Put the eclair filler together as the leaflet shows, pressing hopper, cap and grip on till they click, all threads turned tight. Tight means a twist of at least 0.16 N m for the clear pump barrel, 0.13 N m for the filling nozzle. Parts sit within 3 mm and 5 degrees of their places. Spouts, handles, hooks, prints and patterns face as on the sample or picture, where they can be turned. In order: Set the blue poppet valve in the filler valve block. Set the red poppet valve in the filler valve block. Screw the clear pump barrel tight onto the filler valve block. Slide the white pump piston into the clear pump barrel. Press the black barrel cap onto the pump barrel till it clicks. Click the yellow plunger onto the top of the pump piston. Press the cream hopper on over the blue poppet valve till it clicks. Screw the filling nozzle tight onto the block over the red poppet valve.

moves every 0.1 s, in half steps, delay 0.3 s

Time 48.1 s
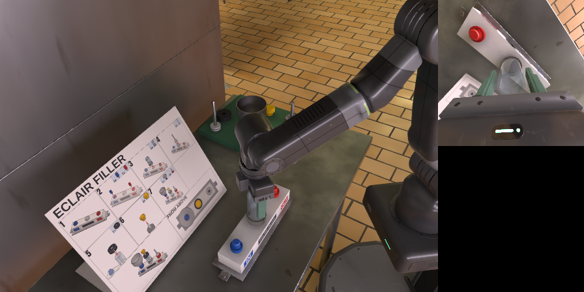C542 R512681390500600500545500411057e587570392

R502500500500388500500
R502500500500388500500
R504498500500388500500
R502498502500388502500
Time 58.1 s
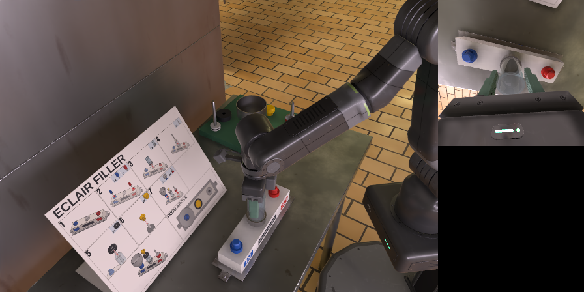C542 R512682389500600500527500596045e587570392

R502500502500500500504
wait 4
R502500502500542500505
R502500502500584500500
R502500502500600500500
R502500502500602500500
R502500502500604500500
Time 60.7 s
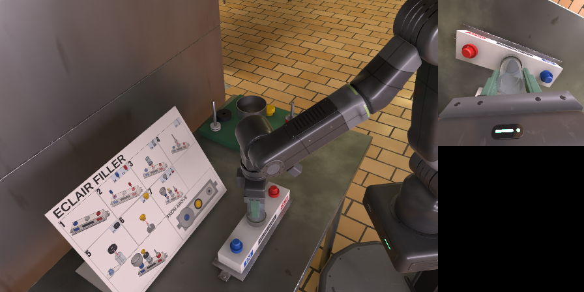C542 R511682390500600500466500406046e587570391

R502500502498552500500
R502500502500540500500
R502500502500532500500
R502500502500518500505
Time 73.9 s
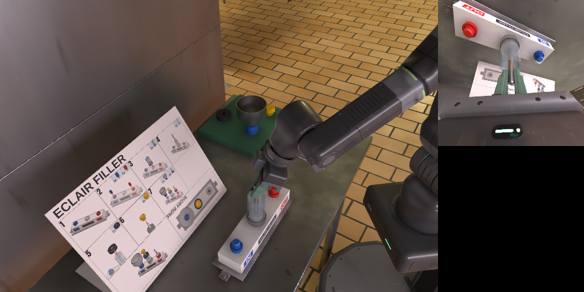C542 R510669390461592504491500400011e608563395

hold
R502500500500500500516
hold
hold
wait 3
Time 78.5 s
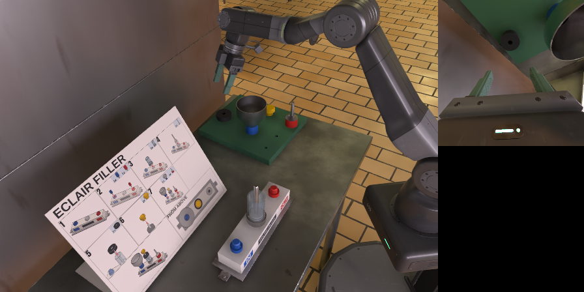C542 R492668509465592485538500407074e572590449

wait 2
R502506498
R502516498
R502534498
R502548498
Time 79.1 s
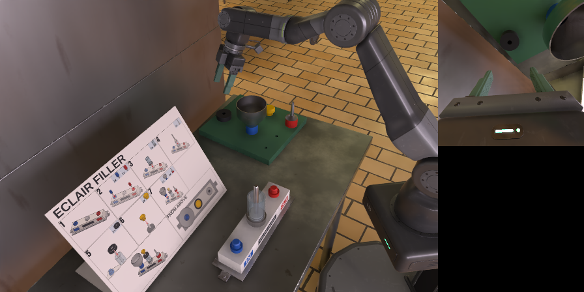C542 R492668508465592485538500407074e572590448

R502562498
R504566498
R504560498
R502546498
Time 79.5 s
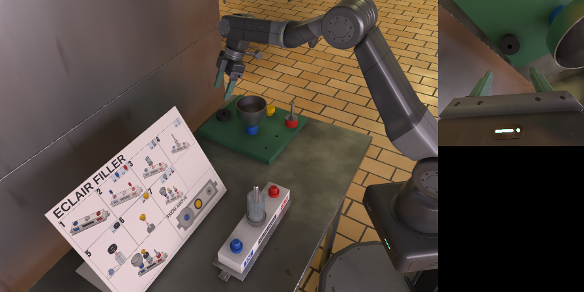C542 R492676508465592485538500407074e570592450

R502530498
R502518498
hold
hold
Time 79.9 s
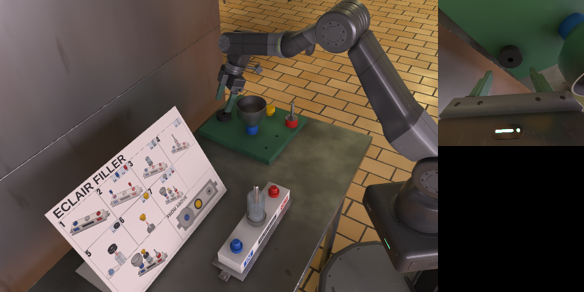C542 R492689508465592485538500407074e568595452

hold
hold
R502506498500500502500
R502516498
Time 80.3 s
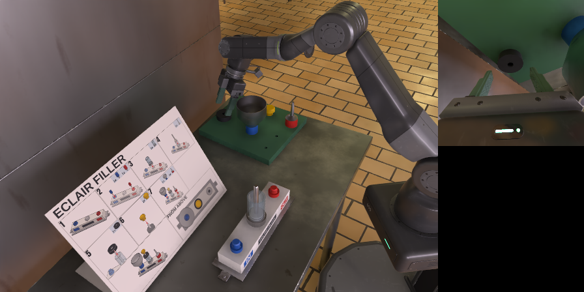C542 R492690508465592485538500407074e568596452

R502528500
R502532500
R504528498
R502518498
R502506498
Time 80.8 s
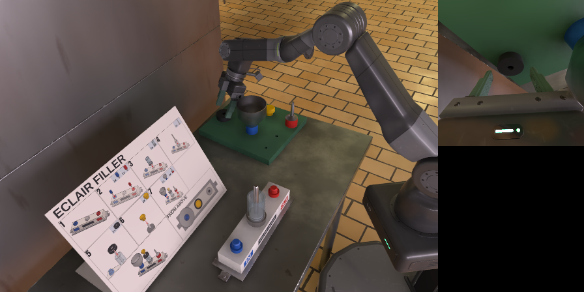C542 R492695508464592485538500407074e566597453

hold
hold
hold
R502498500500500500471
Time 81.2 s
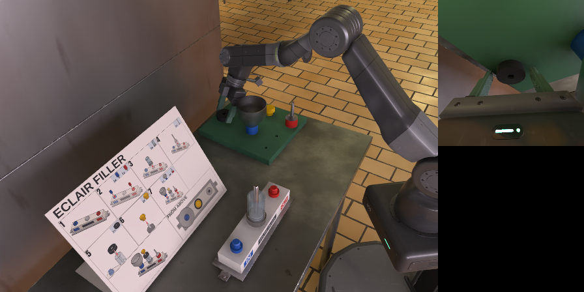C542 R492698508464592485538500407074e566598454

hold
hold
hold
hold
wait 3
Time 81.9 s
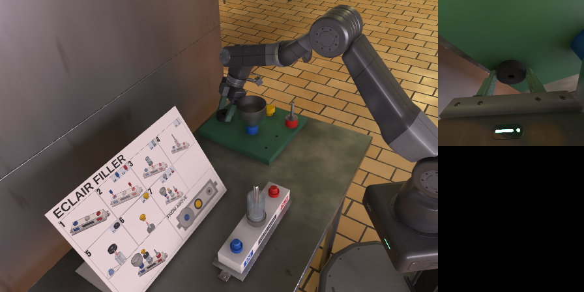C542 R492698508464592485538500407055e566598454

R502488498
R502474498
R502450498
R502428498
R503408492500502500500
R505398484500504500500
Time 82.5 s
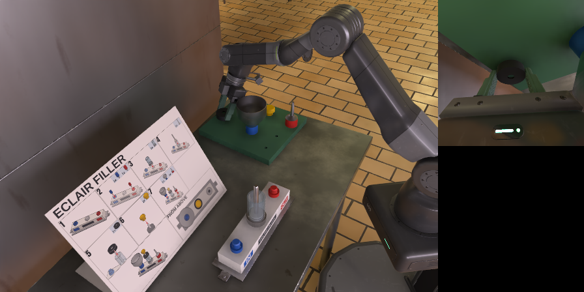C542 R492695508464592485538500407055e567596453

R507400463500506500500
R511412441500506500500
R515432418500504500500
R517452402500504500500
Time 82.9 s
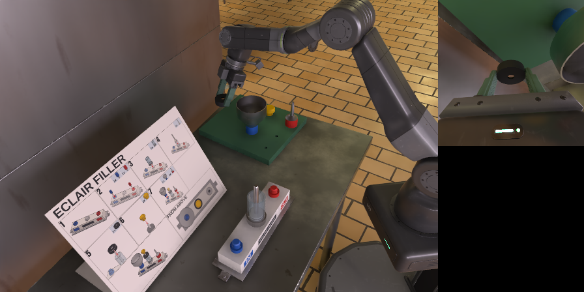C542 R492676506464592486536500407055e573588446

R517470394500504500500
R519478392500504500500
R519484392500504500500
R521486392500504500500
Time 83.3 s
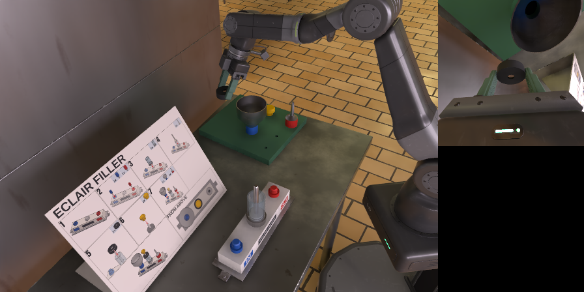C542 R495663488463592488532501405055e582576432

R520488390498504500500
R518488390498504500500
R518486390500504498500
R518486390500504500500
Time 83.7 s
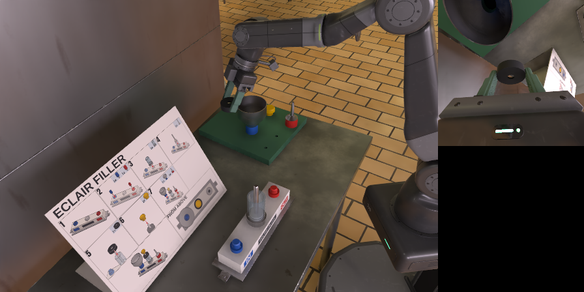C542 R499660465463592489529501404055e592569419

R518488390500504500500
R518488390500504500500
R519486392498504500500
R519486392498504500500
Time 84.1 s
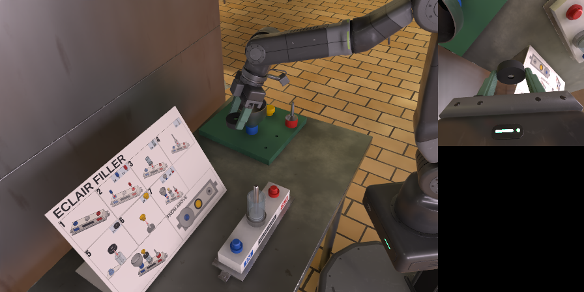C542 R502657441462592491526501403055e602564409

R519488392500504500500
R519490392500504500500
R519492396498504500500
R517496402498504500500
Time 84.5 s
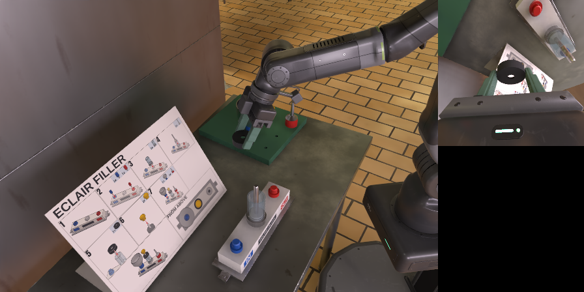C542 R506655418462592492522501403055e612562402

R513504419
R509510439
R507514463
R504514482
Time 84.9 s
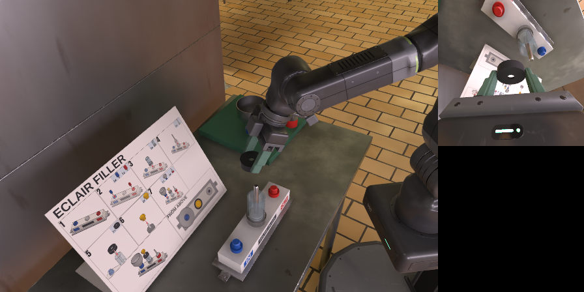C542 R510654396462592493519501402055e617561399

R501508494
hold
R502500500
hold
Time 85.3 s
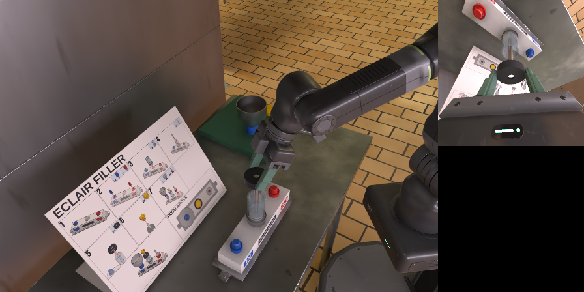C542 R511656389462592493519500402055e616561398

hold
hold
R500500502
hold
R500500502
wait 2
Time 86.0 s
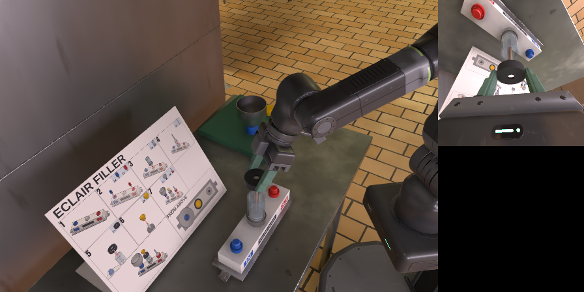C542 R511657389462592493520500402055e616561398

R500508500
R500518500500502500500
R502526500
R502528500
R502528500
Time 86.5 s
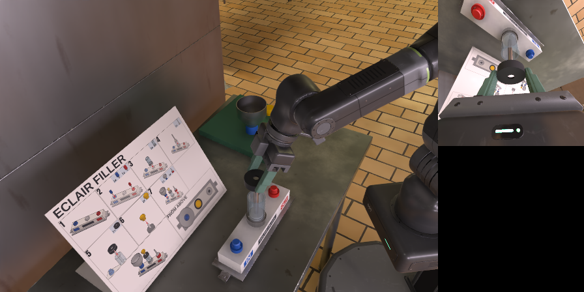C542 R511659389462592493519500402055e615562398

R502530502
R500532502
R500532500
R502530500
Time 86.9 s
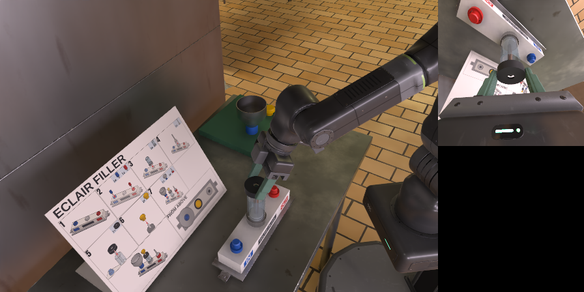C542 R511665389462592493519500402055e612562397

R502524500
R500522500
R498522500
R496522500
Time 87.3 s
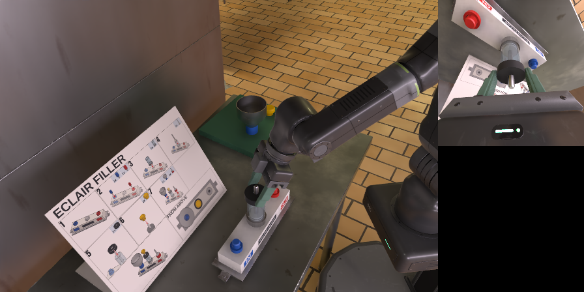C542 R511672389462592493519500402055e608563396

R494528501
R492536499
R492540499
hold
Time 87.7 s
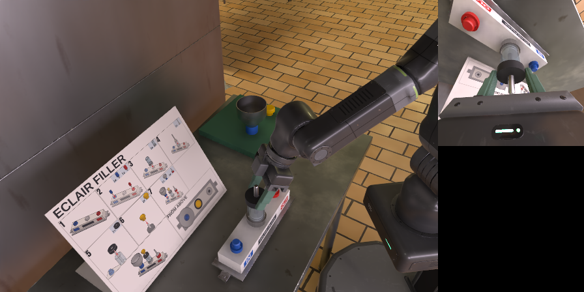C542 R511673389461592493519500402055e606563396

R496528500
R496526500
hold
R496522500
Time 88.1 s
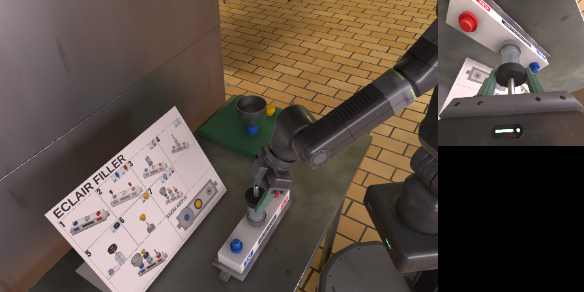C542 R510676389460592493519500402055e605564395

R498516500
R500508502
R502502502
R504496502
R504494502
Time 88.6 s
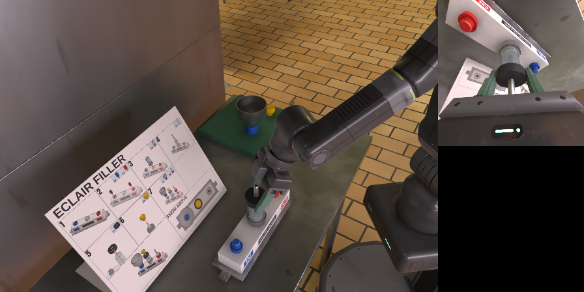C542 R510676389461592493519500402055e605564396

hold
hold
R504494502500500500516
hold
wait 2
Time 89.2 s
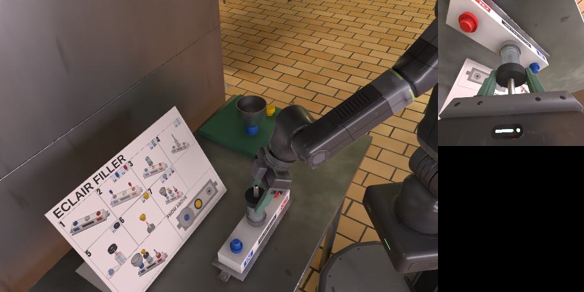C542 R510676389461592493519500402055e605564396

hold
hold
hold
hold
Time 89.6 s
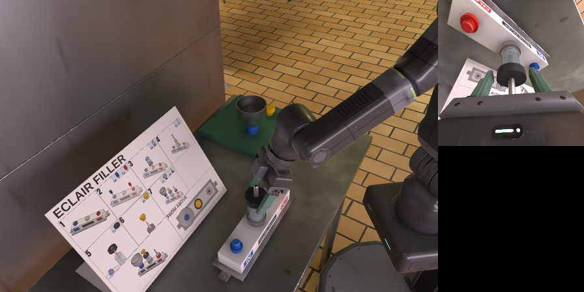C542 R511675390462592493519500402071e606563396

R500490500
R500476500
R502452500
R505434506
R506426526500504498500
R511432553500508498500
R515456583500516498500
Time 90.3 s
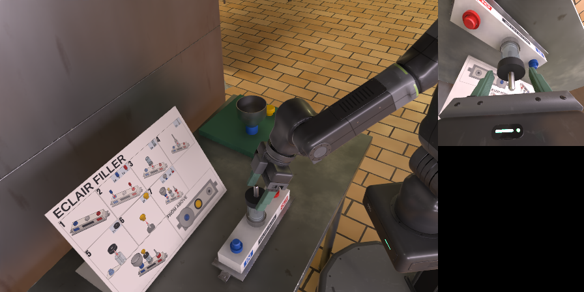C542 R511668390462592493519500402071e612562397

R521482603500524496500
R522498611499526494500
R522504612500526496500
R522508612500528496500
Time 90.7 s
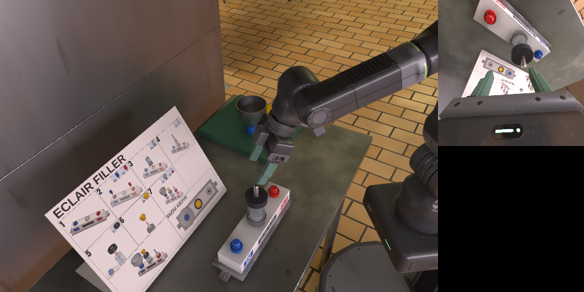C542 R513656403462593496510499401071e619561401

R522508612502528496500
R522508612502528496500
R522508612502526498500
R522508612502526498500
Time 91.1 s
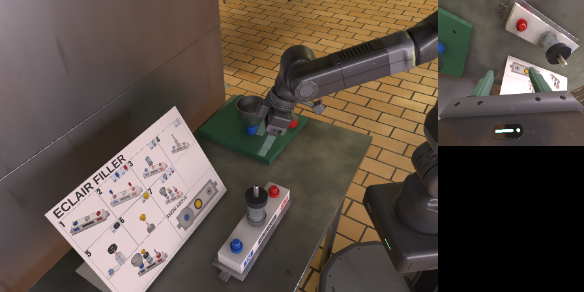C542 R518657427465594502491498400071e618561403

R522508612502528498500
R522508612502528498500
R522508612502528500500
R522508612502528500500
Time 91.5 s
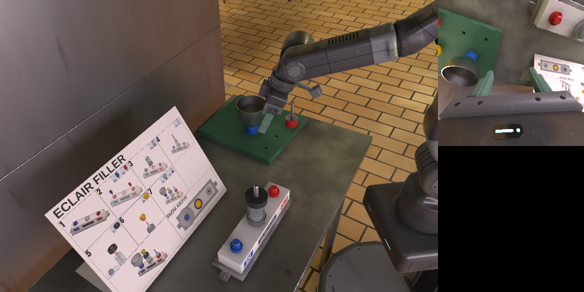C542 R522658451468594508472499404071e613562407

R522508612502528500500
R522508612502528500500
R522508611504526502500
R521510607504526502500
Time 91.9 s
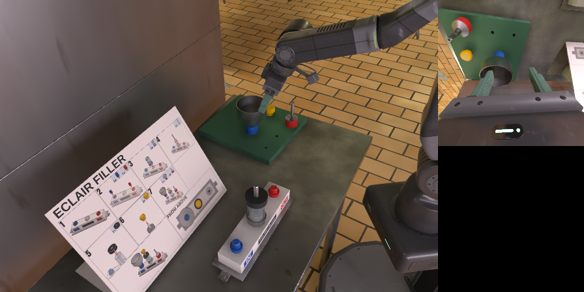C542 R527660475471594515453499412071e607564414

R521512599502524502500
R515518581502518502500
R511520559502510502500
R507518534502504500500
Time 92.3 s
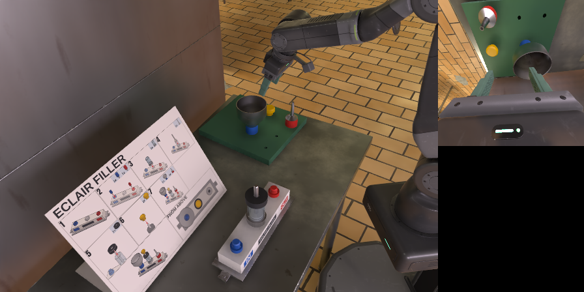C542 R531662498474594521436500423071e601567424

R505514516502502500500
R502508504
hold
R502500498
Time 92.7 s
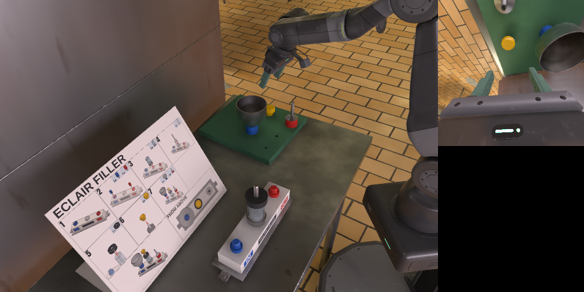C542 R533666510475594524431500427071e598569430

hold
hold
hold
hold
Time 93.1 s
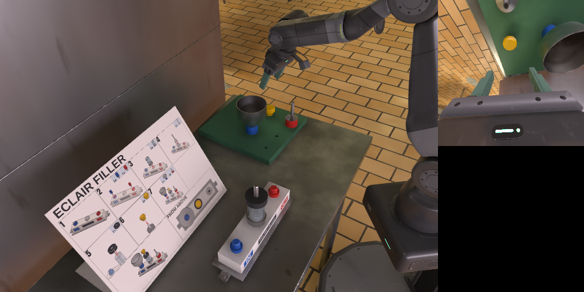C542 R533667510475594524431500427071e598569430

R500498496
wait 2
R502498498
hold
R502502498500500500489
R502508498
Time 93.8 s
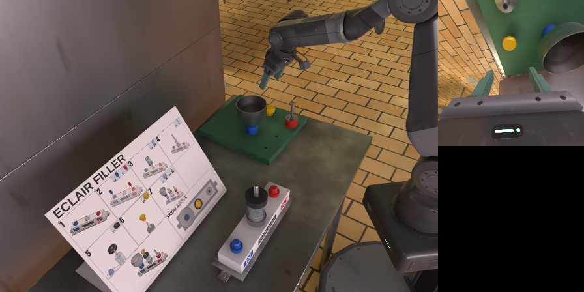C542 R533667510475594524431500427071e598569430

R502522498
R502536498
R502550498
R502558498
R502556498
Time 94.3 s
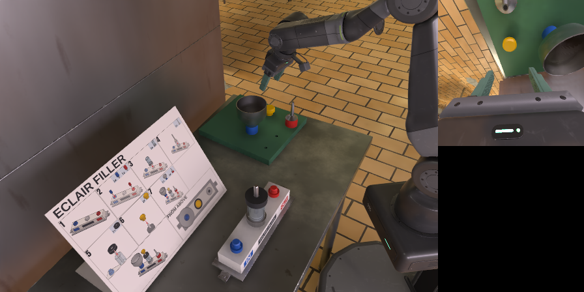C542 R533671510475594524431500427060e596570432

R502546498
R502534498
R502522498
R502510498
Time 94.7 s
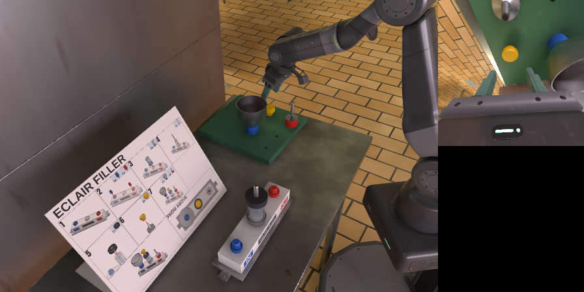C542 R533683510475594524431500427060e592573435

R502502498
hold
hold
R502504498
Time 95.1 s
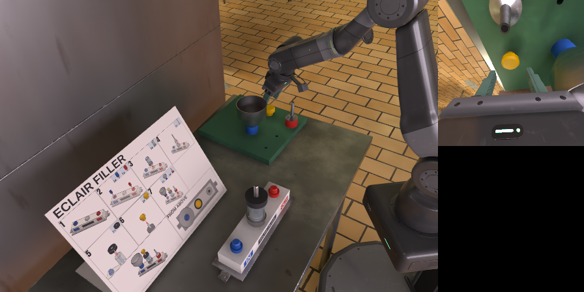C542 R533687510475594524431500427060e590574437

R502512498
R502524498
R500534498
R500536498
R502530498
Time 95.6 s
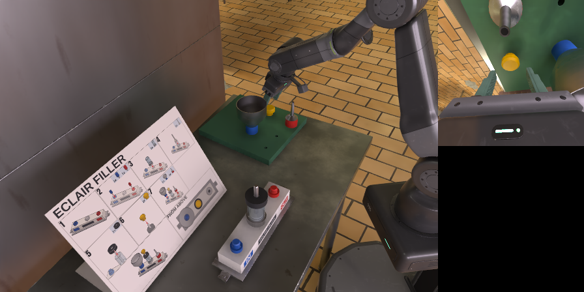C542 R534689510475594524431500427060e589575438

R502520500
R502512500
R502506498
hold
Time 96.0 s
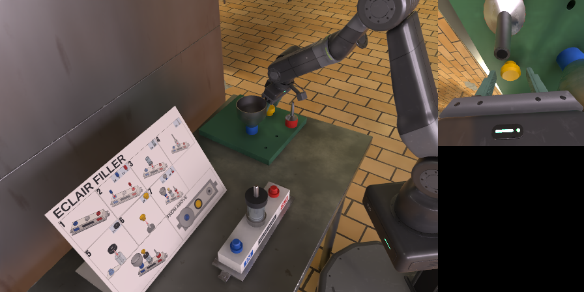C542 R533696510475594524431500427060e586577440

hold
hold
R500498498500500500470
hold
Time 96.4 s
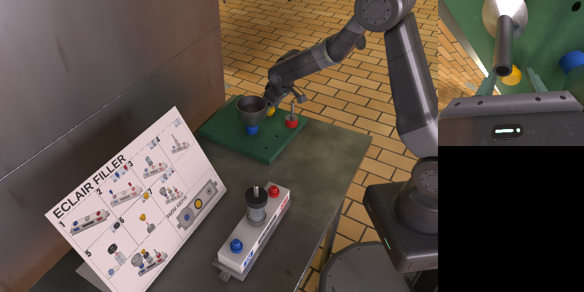C542 R533698510475594524431500427060e586578441

hold
hold
hold
hold
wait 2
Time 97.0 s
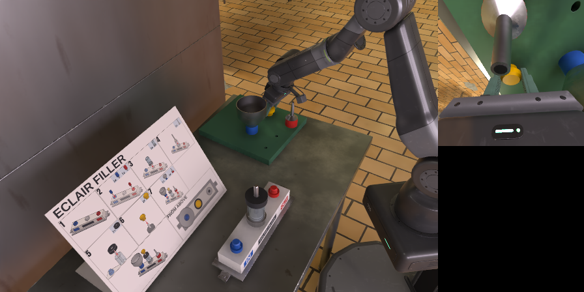C542 R533698510475594524431500427038e586578441

R502488500
R502474500
R502450498500498500500
R502430496500494500500
R501408492500490500500
R499398484500488498500
R493400463500486498500
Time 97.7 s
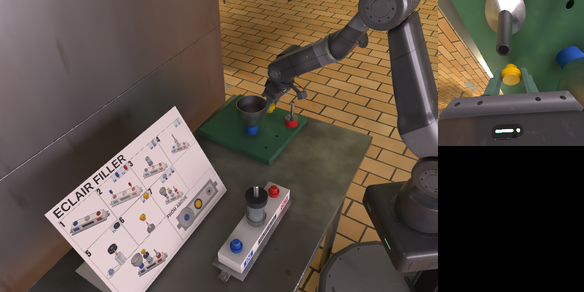C542 R533690510474594524432500427038e590574437

R489412439500484500500
R485432417498484500500
R483452403498484498500
R481470393500484498500
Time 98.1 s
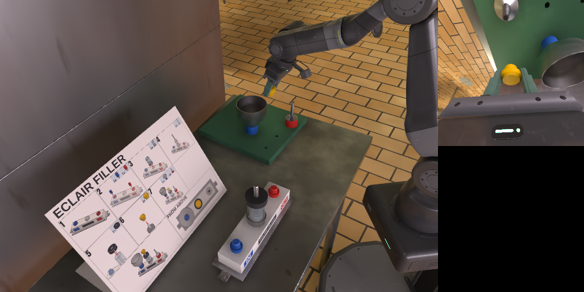C542 R532670504473594521439501421038e599568427

R480480389500484500500
R480484389498484500500
R480486389498486500500
R480488389498486500500
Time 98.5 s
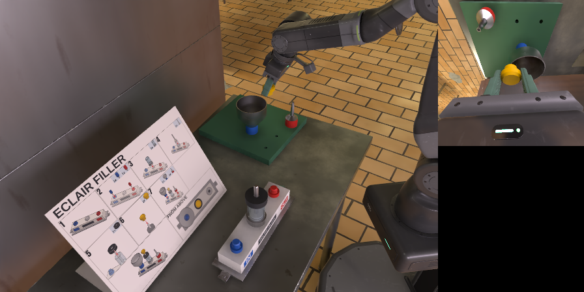C542 R528661483472594518449501414038e607564415

R480488389498484500500
R480486389498484500500
R478486389500484502500
R478488389500484502500
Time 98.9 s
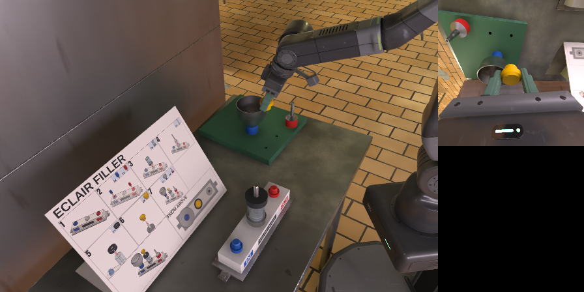C542 R524658460470594514459501409038e613562407

R480488389498484500500
R480486389498484500500
R478486389498484502500
R478486389498484502500
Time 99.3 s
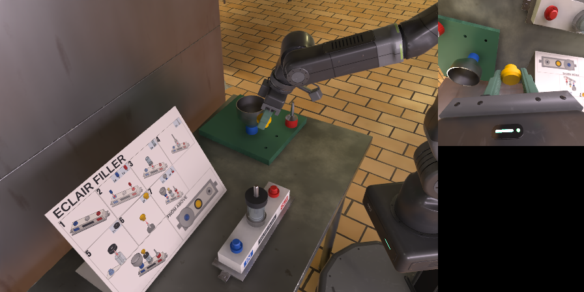C542 R520655436468594511470501405038e618561403

R478488391500484502500
R479492395500486502500
R479496401498486500500
R483502417498490500500
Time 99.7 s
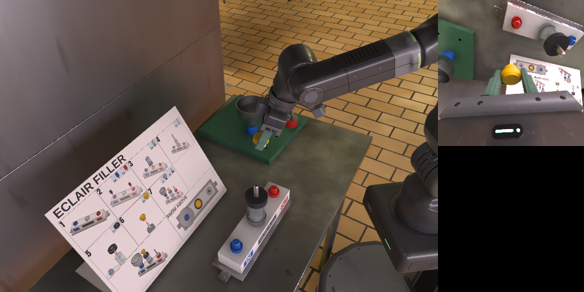C542 R515652413466594507481500402038e619561401

R488510437
R493514463
R496514482500498500500
R499508494
